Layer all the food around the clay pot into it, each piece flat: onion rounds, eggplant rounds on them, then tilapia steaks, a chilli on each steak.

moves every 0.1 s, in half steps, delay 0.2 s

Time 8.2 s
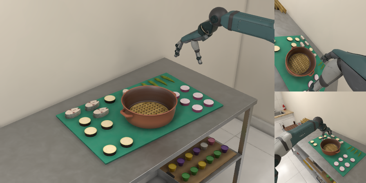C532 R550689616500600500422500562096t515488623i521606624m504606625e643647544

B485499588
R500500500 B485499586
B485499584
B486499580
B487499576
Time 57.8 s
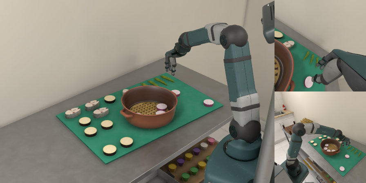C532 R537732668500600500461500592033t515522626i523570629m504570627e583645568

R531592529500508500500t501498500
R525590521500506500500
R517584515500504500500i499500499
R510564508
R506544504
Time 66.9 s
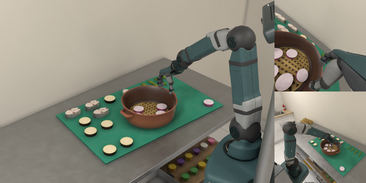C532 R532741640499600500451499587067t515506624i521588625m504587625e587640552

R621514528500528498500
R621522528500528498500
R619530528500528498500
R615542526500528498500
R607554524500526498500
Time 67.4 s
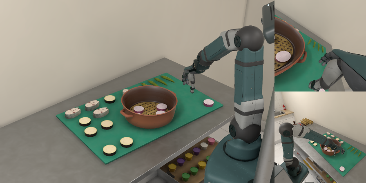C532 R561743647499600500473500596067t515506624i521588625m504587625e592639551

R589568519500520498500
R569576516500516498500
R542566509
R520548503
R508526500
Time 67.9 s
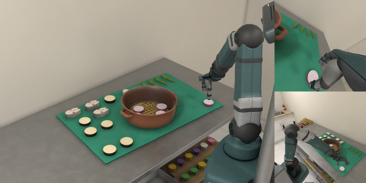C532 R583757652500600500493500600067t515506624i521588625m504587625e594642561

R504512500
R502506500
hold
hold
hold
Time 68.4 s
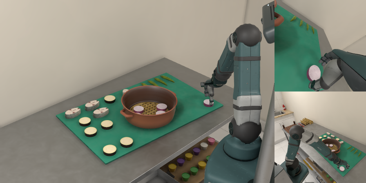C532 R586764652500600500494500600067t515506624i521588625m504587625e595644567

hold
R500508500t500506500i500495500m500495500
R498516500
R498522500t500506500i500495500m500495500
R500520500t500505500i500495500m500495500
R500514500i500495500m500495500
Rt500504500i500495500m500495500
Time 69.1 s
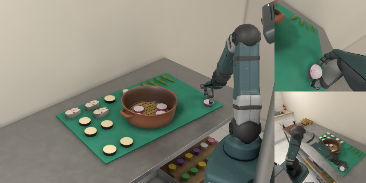C532 R586767652500600500494500600057t516511624i521583625m504582625e595645569

Rt500504500i500495500m500495500
Rt500499500i500498500m500495500
Ri500501500m500498500
Rt500504500i500498500
Rt500510499i500495499m500499499
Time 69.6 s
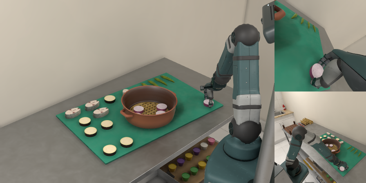C532 R586768652500600500494500600047t516514624i521577626m504575626e594646571

Rt500510499i500494499
Rt500509499i500494499m500497499
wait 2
R500494500
R500488500
R498476500
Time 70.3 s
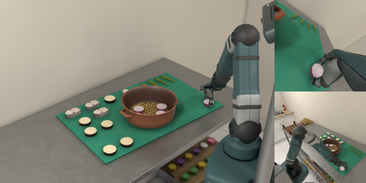C532 R586768652500600500494500600045t515516624i521576625m504575625e594646571

R494464498
R476446495500494500500
R454434492500488500500
R430432490500482500500
R416438487500480500500
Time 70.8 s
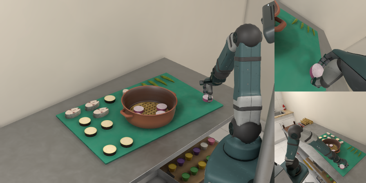C532 R583759652500600500491500600045t515516624i521576625m504575625e594643564

R405444485500478500500
R399452485500476500500
R393460484500476500500
R391464484500476502500
R389470482498476502500
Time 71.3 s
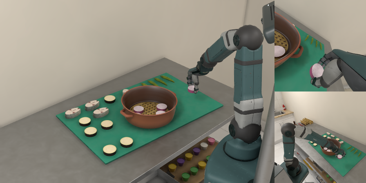C532 R561745649501600500472500596045t515516624i521576625m504575625e592640554

R389478482498476500500
R387486482500476500500
R385492482500476502500
R387502480500478502500
R391512482500480502500
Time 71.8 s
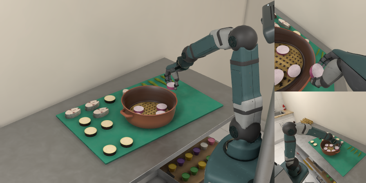C532 R535738645501600500453500588045t515516624i521576625m504575625e587640553

R409520483500482502500
R432524486500486500500
R454522490
R472516495500496502500t502508499
R486508496
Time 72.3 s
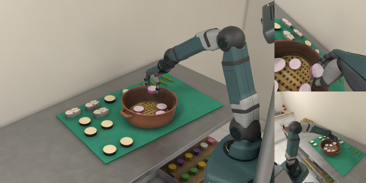C532 R513742641501600500440501580045t515516624i521576625m504575625e579643559

hold
hold
hold
R500522500
R500546500
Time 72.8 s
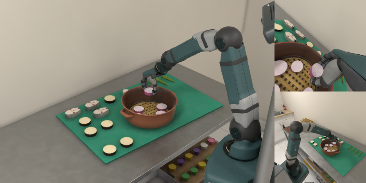C532 R510744640500600500439500579044t516516624i521576625m504575625e577644561

R500568500
R500576500
R502572500t499508499
R500560500
R500540500
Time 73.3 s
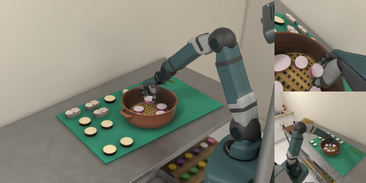C532 R510758640500600500439500579044t516516624i521576625m504575625e573647566

R500522500
R502508500
hold
R500500500
hold
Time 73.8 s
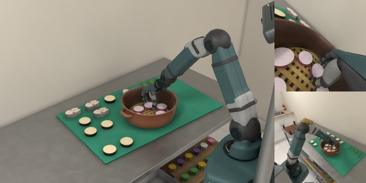C532 R510765640500600500439500579044t515516624i521576625m504575625e569650570

Rt501506500i499496500
R500498500t500502500i500499500m500499500
R500494500t500499500i500501500m500501500
R500490500t500497500i500503500m500503500
R500484500t500495500i500505500m500505500
R500472500t500487500i500513500m500514500
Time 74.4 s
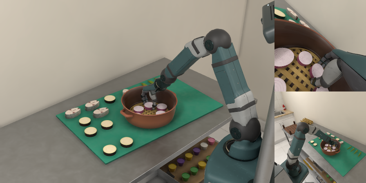C532 R510765640500600500439500579047t515515624i521577625m504576625e569650570

R500458500t500490500
R494434502
R482416507500498500500
R462408515500496500500
R441416524500494500500
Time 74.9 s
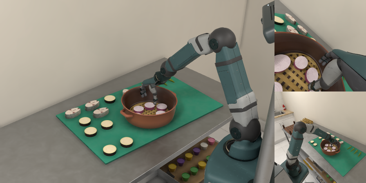C532 R509753641500600500439500579072t515503625i521590626m504590625e572647566

R421434535500492500500
R407456539500490500500
R399480541500490500500
R397500543500492500500
R399522543500492500500
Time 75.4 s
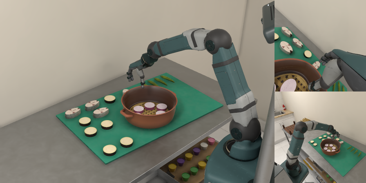C532 R492736648500600500434500575073t515503625i521590625m504590625e569649567

R401538541500494502500
R409556535502494502500
R423572531502496502500
R441586524502496502500
R459590517
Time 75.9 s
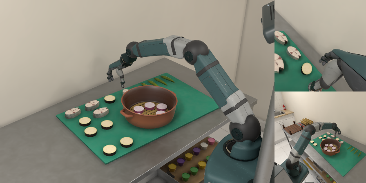C532 R469743658501600499430501571073t515503625i521590625m504590625e552666580

R478578509
R492556504
R498532500
R500514500
R500504500
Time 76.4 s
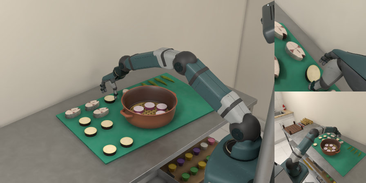C532 R460763662500600500428500570073t515503625i521590625m504590625e543681586

hold
hold
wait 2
R500508500t500505500i500495500m501495500
R500518498
R502524498i500495500m500495500
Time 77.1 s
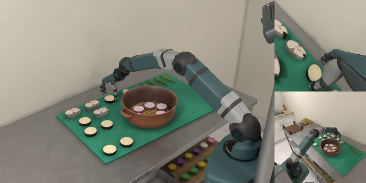C532 R460764662500600500428500570072t515503625i521590625m504590625e543681587

R500520500t500504500i500495500m500495500
R500512500t500504500i500495500m500495500
Rt500504500i500495500m500495500
Rt500504500i500495500m500495500
Rt500499500i500499500m500495500
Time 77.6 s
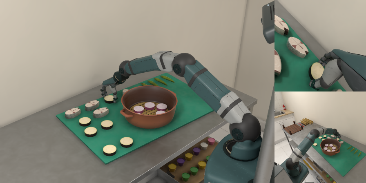C532 R460768662500600500428500570057t515510625i521582625m504581625e542683587

R500500500i500501500m500498500
Rt500504500i500498500m500500499
Rt500510499i500495499m500499499
Ri500494499
Rm500497500
Rt500508500i500494500
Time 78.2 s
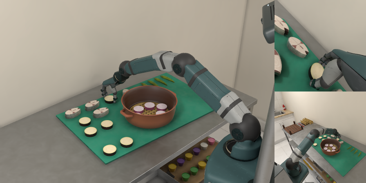C532 R460768662500600500428500570053t515511624i521579625m504579625e542683587

hold
R500494500
R500486500
R502474500
R502462498
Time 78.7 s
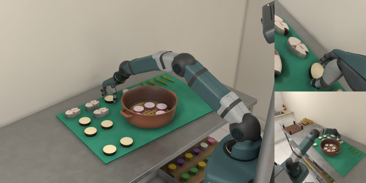C532 R460768662500600500428500570052t515512625i521579626m504578625e542683587

R508438492
R517416483
R533408469
R545414457
R556426444
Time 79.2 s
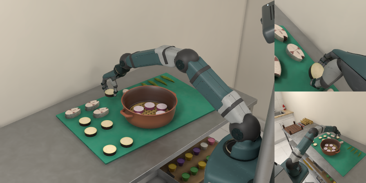C532 R461756660500600500428500570052t515512625i521579626m504578625e546675584

R566438436
R572454430
R576466425
R578478423
R579488421
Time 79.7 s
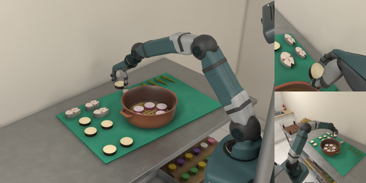C532 R476738646499600501428499570052t515512625i521579626m504578625e559655571

R581500421
R579508421
R578518423498498498500
R574528428t502508499i499495499
R562532440
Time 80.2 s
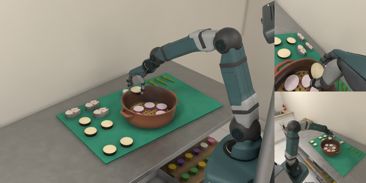C532 R496736626499600501428499570052t515512625i521579626m504578625e576643554

R547532454
R529526471
R517518483
R508508492t499507500
hold
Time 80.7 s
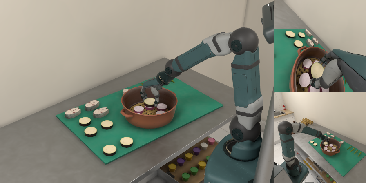C532 R510743612500600500428500569051t516512624i521579625m504578625e586639545

hold
hold
R500520502500500500500
R500542500
R500558500
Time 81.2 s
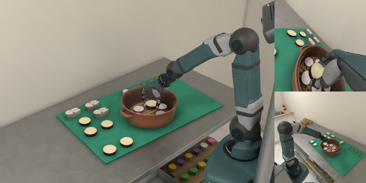C532 R511744611500600500428500569052t515512625i521579625m504578625e586639545

R500562500
R502556500
R502548500
R502532500
R500518500
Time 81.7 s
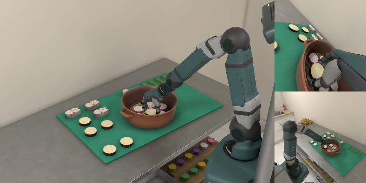C532 R511757611500600500428500569052t515512625i521579625m504578625e579641552

hold
hold
hold
R500498500t500504500i500497500m500499500
R500494500t501500500i500499500m500499500
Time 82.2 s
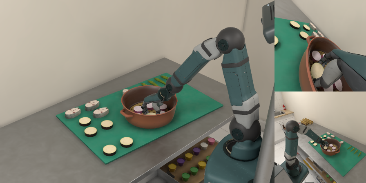C532 R511761611500600500428500569052t515512625i521579625m504578625e577642554

R500490500t500498500i500502500m500502500
R500484500t500496500i500504500m500505500
R500474500t500491500i500511500m500513500
R500462500m500510500
R496440494500498500500t500496500
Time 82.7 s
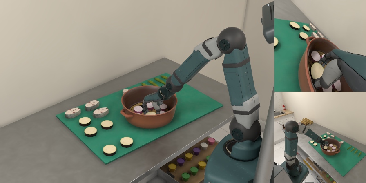C532 R511760611500600500428500569056t516509625i521581625m504580625e578642553

R489422484500496500500
R473418463500488500500
R456432443500482500500
R444462426500478500500t500501500
R437490418498474500500
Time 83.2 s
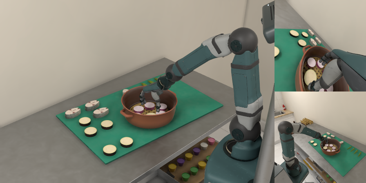C532 R509744608500600500425499566073t515503625i521590625m504590625e586639544

R433516412498474500500
R433534412498474500500
R437550416500476500500
R443562424500478500500
R452574434500482500500
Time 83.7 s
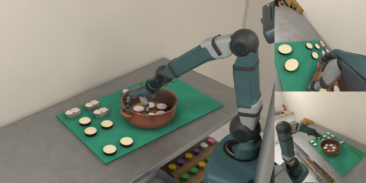C532 R496741591500600500414500551072t515503625i521590625m504590625e584639542

R462580447498486500500
R477572465
R489556482500496502500
R498532492
R500516498
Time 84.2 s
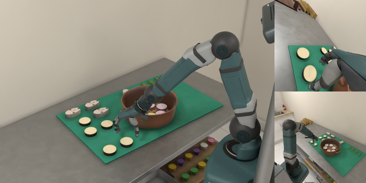C532 R484758575501600500407501536072t515503625i521590625m504590625e569643546

hold
R500502500
hold
hold
hold
R500508498t500504500i500494500m500495500
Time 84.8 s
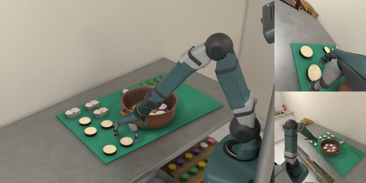C532 R483764574500600500406500535072t515503625i521590625m504590625e565645547

R502518496
R502524498i500494500m500495500
R500522500t500503500i500495500m500495500
R500512500t500503500i500495500m500495500
Rt500503500i500495500m500495500
Rt499503500i500495500m500495500
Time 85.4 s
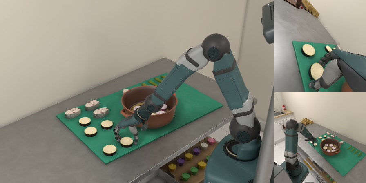C532 R483768573500600500406500535061t516507625i521583625m504584625e563646548

Rt499504500i500495500m500495500
Rt500499500i501500500m500495500
Ri501500500m500499500
Rt500504500i500498500
Rt500510499i499495499m500499499
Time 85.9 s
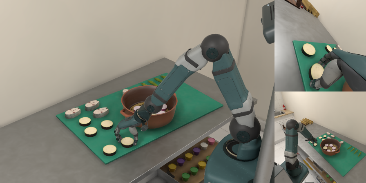C532 R483768573500600500406500535053t515509625i521578625m504577626e562646548

hold
Ri500494499m500496499
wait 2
R500494500t500508500
R500488500
R500474500
R502458504
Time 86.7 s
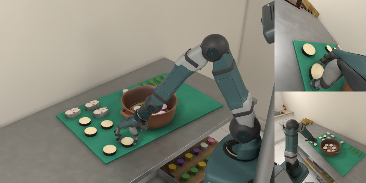C532 R483768573500600500406500535050t515511624i521576625m504576625e562646548

R510436514500504500500
R523418525500508500500
R535412543500514500500
R548418556500518500500
R556432570500522498500
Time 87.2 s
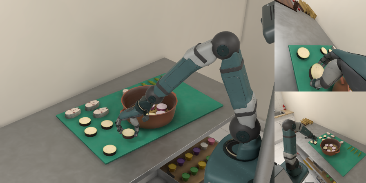C532 R485756576500600500407500537050t515511625i521576625m504576625e573642545

R563442576500524498500
R567454582500526500500
R571466586500526500500
R575480592500528498500
R575492594500528498500
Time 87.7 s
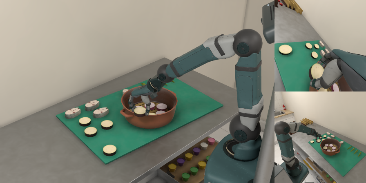C532 R499738592499600500416500554050t515511625i521576625m504576625e589638540

R575508594502528500500
R573520588502528500500
R562532572500522498500
R548536556500516498500
R533532537502510500500
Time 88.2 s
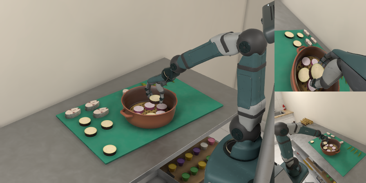C532 R517737613499600500432500573050t515511625i521576625m504576625e591638541

R521522523502506500500
hold
hold
R502500502
hold
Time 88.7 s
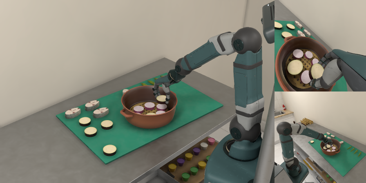C532 R524743622500600500438500579050t515511625i521576625m504576625e588639545

R502504500
R500520500
R500540500
R500556502
R500562502
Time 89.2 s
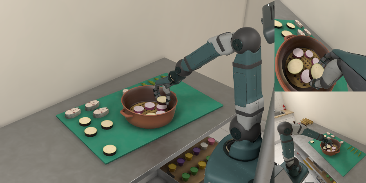C532 R524745622500600500438500579050t515511625i521576625m504576625e588639546

R500558500
R500548500
R500530500
R500516500
R500506500
